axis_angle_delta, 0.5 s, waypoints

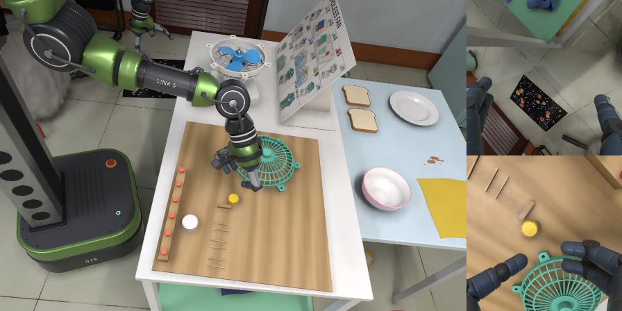R 496 -462 873, -2 4 -100, -34 94 4, 37, tips 0 -28 130, 12 27 130, -12 27 131. L 420 307 750, 37 11 -92, -89 -25 -39, 126, tips 0 75 145, 12 -74 147, -12 -74 147. Base. Camera 258 -885 1578, 28 55 -79, 94 -32 11

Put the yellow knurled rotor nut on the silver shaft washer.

right position: -1.1 -2.8 -2.9; rotation: -0.42 0.16 0.89 1.1; gripper: 3.7; thumb: 0.0 0.0 0.0; index: 0.0 0.0 0.0; middle: 0.0 0.0 0.0
left position: 0.0 0.0 0.0; rotation: 0.99 -0.02 0.14 0.1; index: 0.0 0.0 0.0; middle: 0.0 0.0 0.0
base: 0.0 0.0 0.0
